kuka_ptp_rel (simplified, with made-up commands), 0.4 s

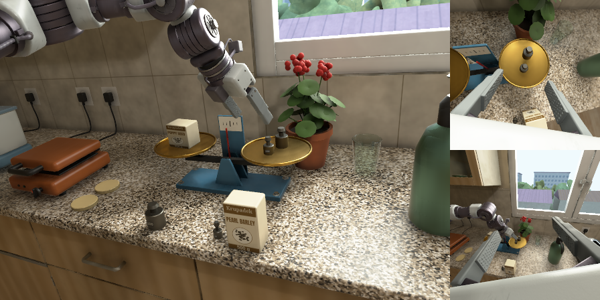R joints 95 28 -43 130 -65 -28 -66, 487 65 541, 58 81 -7, 79 -54 28, 104. L joints 114 56 -111 93 -70 -15 -34, 628 437 226, 52 21 -83, 38 -93 1, 83. Torso joints 761. Camera 340 -232 457, 28 88 -39, 93 -35 -11

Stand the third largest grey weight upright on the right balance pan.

L: PTP_REL {A1 1.16, A2 0.14, A3 0.56, A4 0.91, A5 -1.80, A6 0.34, A7 0.68}
L: GRIP(103.7)
